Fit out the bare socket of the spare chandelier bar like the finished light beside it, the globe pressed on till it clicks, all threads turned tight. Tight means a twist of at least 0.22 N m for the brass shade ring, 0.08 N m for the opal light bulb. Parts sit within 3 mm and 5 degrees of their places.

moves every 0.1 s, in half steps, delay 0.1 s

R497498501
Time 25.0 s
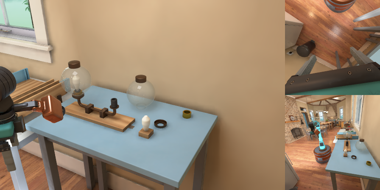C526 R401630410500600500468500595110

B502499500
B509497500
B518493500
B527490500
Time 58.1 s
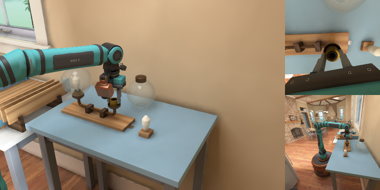C526 R463647528500600500591500458041

hold
hold
hold
R499496498
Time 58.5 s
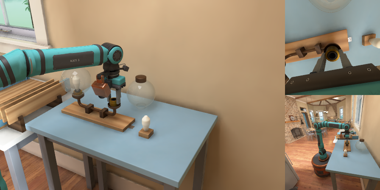C526 R463647528500600500587500452041

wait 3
R499496498500498500511
R496498497500492500500
R499498498500470500500
R499498498500440500500
R501498497500408500500
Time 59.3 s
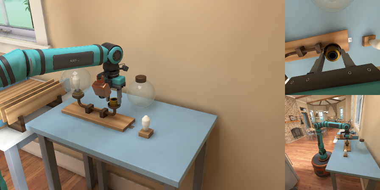C526 R463647528500600500594500466052

R499498498500384500500
R500498498500370500500
R498498498500364500500
R498496498500364500500
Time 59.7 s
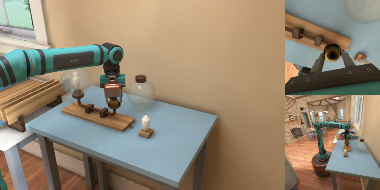C526 R464647528500600500595500530052

R498496499500364500500
R498496499500364500500
R499498499500364500500
R499498498502364499500
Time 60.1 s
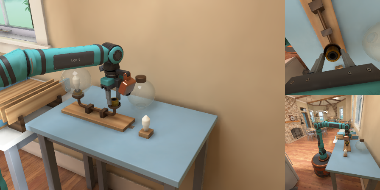C526 R463647528500600499542501591052

R499498498502364499500
R500498498502364500500
R500498498500364500500
R499498497500364500500
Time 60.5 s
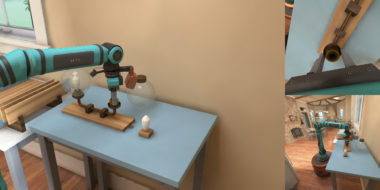C526 R464647528500600500461500592052

R499496497500364500500
R498496499500364500500
R499496498500364500500
R499498498501362502500
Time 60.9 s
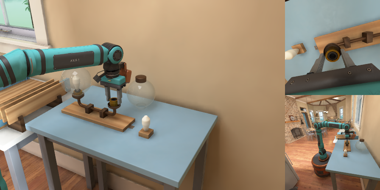C526 R464647528500600500402501522052

R500498498500362502500
R500498498500364500500
R498498498500368500500
R497498497500382500500
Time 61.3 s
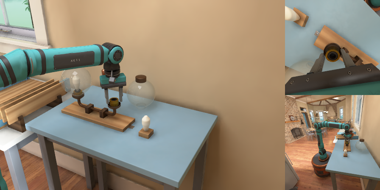C526 R464647528500600500413500451052

R498498499500404500500
R499498499500442500500
R499496498500472500500
hold
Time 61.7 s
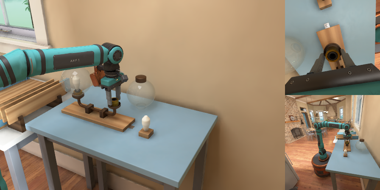C526 R464647528500600500451500413052

hold
hold
R499498498500502500484
R499498498500508500500
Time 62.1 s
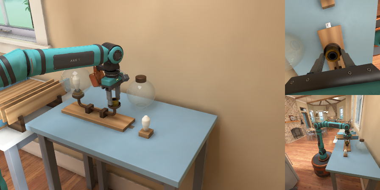C526 R464647528500600500451500413046

R499498498500528500500
R499498498500554500500
R499498498500586500500
R499498498500608500493
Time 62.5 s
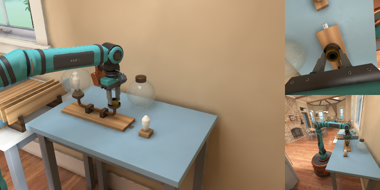C526 R464647528500600500429500430041

R499498499500622500504
R498498499500624500500
R499498497500626500500
R500498498500626500500
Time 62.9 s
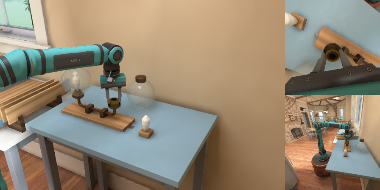C526 R464647528500600500400500507041

R500498498500626500500
R500498498500626500500
R499498498500626500500
R499498498500626500500
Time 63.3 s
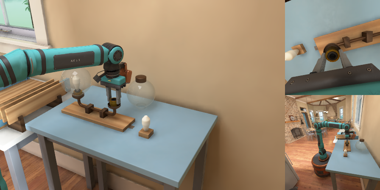C526 R464647528500600500427500568041

R499498499500626500500
R498498499500624500500
R498498499500624500500
R500498498500626500500
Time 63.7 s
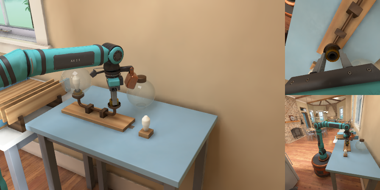C526 R464647528500600500504500600041

R500498498500626500500
R500498498500626500500
R499498498500626500500
R499498498500626500500
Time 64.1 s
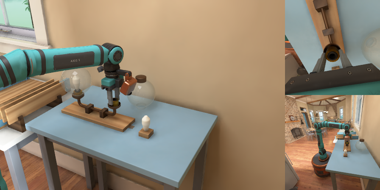C526 R464647528500600500566500575041

R499498498500626500500
R498498499500626500500
R499498497500626500500
R499498498500622500500
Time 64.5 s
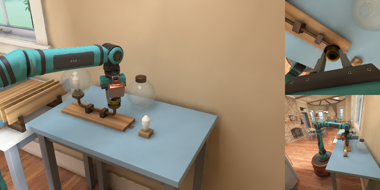C526 R464647528500600500600500498041

R500498498500608500500
R500498498500588500500
R499498498500554500500
R499498498500526500500
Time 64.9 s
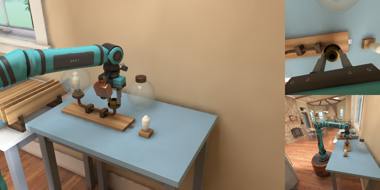C526 R464648528500600500587500451041

hold
hold
hold
R499498498500498500511
R499498498500494500500
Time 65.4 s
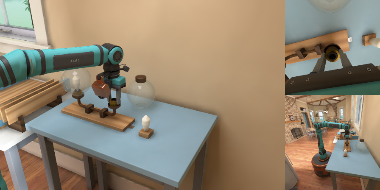C526 R464648528500600500587500450041

R499498498500470500500
R499498498500442500500
R498498496500408500500
R499498496500384500500
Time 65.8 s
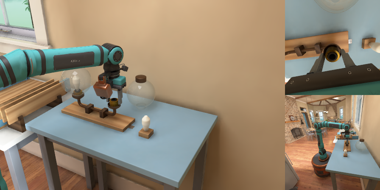C526 R464648528500600500596500470052

R498496498500368500500
R498496498500364500500
R498498498500364500500
R499498497500364500500
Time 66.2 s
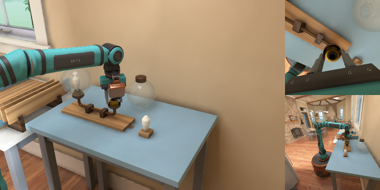C526 R464648528500600500583500556052

R498498499501364498500
R499496499501364499500
R498496497502364499500
R499498496500364500500
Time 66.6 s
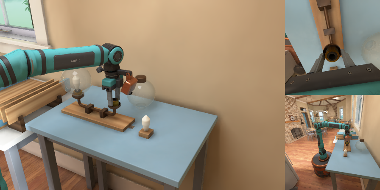C526 R464648528500600500514500599052

R500498498500364500500
R498498498500364500500
R499496498500364500500
R499496497500364500500
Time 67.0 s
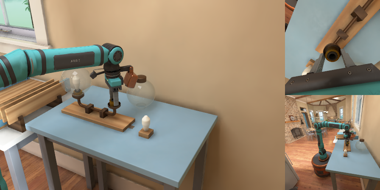C526 R464648528500600500436500577052

R498498499500364500500
R499498498501364502500
R499498498501364502500
R499498496500364500500
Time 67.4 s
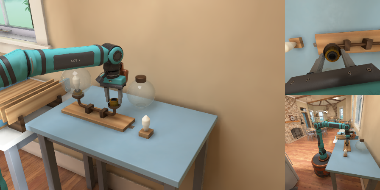C526 R464648528500600500401500514052

R498498498500364500500
R498496498502366500500
R499496497502382501500
R499498497500404500500
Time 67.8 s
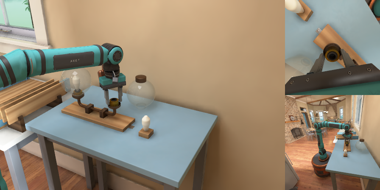C526 R464648528500600500423500436052

R499498499500442500500
R499498498500472500500
hold
hold
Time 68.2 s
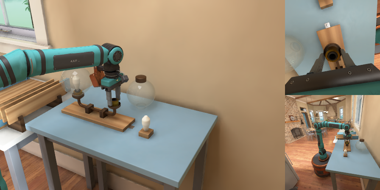C526 R464648528500600500449500414052

hold
R499498498500502500484
R499498498500506500500
R499498498500528500500
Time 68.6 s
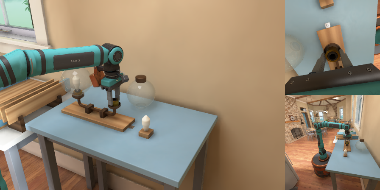C526 R464648528500600500447500415041

R499498498500554500500
R499498498500586500500
R499498498500608500493
R499498499500620500504
